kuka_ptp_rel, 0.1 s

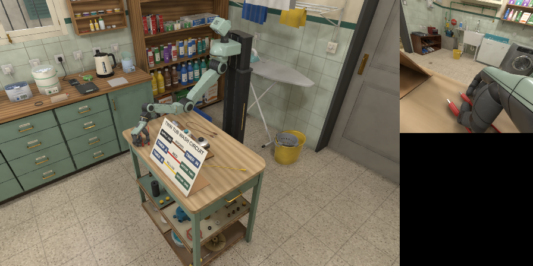R joints -13 50 63 19 -72 9, 834 279 -2, -4 39 -92, 98 21 5, 10, tips 23 36 128, 23 77 131, 8 53 89, -13 49 80. Torso joints 451. Base. Camera 1125 1675 1077, -38 -72 -58, -88 47 -1

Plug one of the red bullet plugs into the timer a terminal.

GRIP(8.4)
SET_thumb({thumb_x -0.4, thumb_y 1.9, thumb_z 0.0})
SET_index({index_x -0.2, index_y -2.5, index_z 0.1})
